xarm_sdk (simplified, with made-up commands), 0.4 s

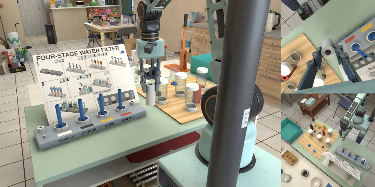R 418 -5 156, 0 0 -100, 31 95 0, 36. Base. Camera -300 415 483, 81 -43 -39, -47 -88 -2
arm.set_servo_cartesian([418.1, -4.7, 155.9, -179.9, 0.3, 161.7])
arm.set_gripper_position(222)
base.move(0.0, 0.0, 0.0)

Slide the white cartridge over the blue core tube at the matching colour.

arm.set_servo_cartesian([440.7, 90.8, 188.3, -180.3, 0.1, 173.5])
arm.set_gripper_position(166)
base.move(-0.1, -0.3, 0.0)
